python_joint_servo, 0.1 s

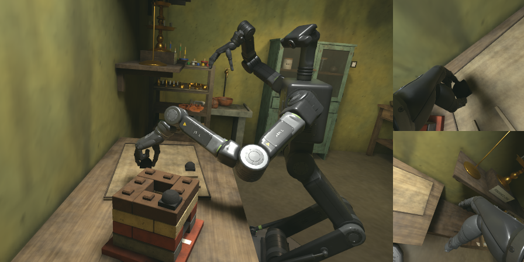R joints 118 41 -63 109 -92 111 -115, 406 -163 1240, 0 0 -100, 100 0 0, 96, tips 15 -12 123, 21 106 124, 4 106 125, -13 107 122, -28 104 102. L joints 46 47 -27 89 38 -79 32, 580 396 897, 1 0 -100, -96 -27 -1, 23, tips 16 -21 124, 14 -74 125, 6 -44 65, -9 -40 58, -21 -40 52. Torso joints 272. Base. Camera 225 1210 1324, 19 -93 -31, -97 -23 8
right.servo_j([2.067, 0.723, -1.096, 1.906, -1.612, 1.938, -2.003])
right.gripper.move(0.096)
right.move_thumb(0.015, -0.012, 0.123)
right.move_index(0.021, 0.106, 0.124)
right.move_middle(0.004, 0.106, 0.125)
right.move_ring(-0.013, 0.107, 0.122)
right.move_little(-0.028, 0.104, 0.102)
left.servo_j([0.810, 0.829, -0.478, 1.557, 0.657, -1.378, 0.566])
left.gripper.move(0.023)
left.move_thumb(0.016, -0.021, 0.124)
left.move_index(0.014, -0.074, 0.125)
left.move_middle(0.006, -0.044, 0.065)
left.move_ring(-0.009, -0.040, 0.058)
left.move_little(-0.021, -0.040, 0.052)
torso.move(0.272)
base.move(0.000, 0.000, 0.000)

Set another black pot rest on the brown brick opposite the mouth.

left.servo_j([0.875, 0.901, -0.440, 1.564, 0.768, -1.437, 0.476])
left.gripper.move(0.008)
left.move_thumb(0.018, -0.040, 0.119)
left.move_index(0.018, -0.053, 0.120)
left.move_middle(0.006, -0.045, 0.063)
left.move_ring(-0.010, -0.041, 0.057)
left.move_little(-0.021, -0.041, 0.052)
